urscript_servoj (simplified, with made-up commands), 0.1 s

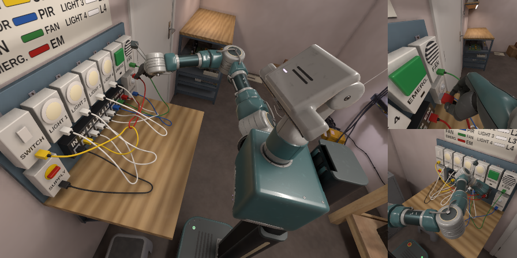R joints 126 67 -125 102 -129 83 -37, 604 -442 251, 63 -3 -77, -5 -100 0, 7, tips 17 31 124, 15 63 125, 7 44 63, -10 43 56, -22 42 51. Torso joints 696. Base. Camera 253 312 738, 3 -71 -71, -97 -19 15
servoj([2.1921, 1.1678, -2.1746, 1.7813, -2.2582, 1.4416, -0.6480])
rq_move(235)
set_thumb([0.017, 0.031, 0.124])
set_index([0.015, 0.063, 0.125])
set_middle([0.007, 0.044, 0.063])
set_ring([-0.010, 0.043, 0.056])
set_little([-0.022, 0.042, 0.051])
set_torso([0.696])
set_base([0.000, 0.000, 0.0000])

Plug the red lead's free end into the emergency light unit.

servoj([2.1404, 1.1075, -2.1540, 1.6738, -2.2430, 1.3628, -0.6735])
rq_move(255)
set_thumb([0.018, 0.060, 0.112])
set_index([0.021, 0.034, 0.112])
set_middle([0.006, 0.044, 0.063])
set_ring([-0.010, 0.042, 0.056])
set_base([0.000, 0.000, 0.0003])
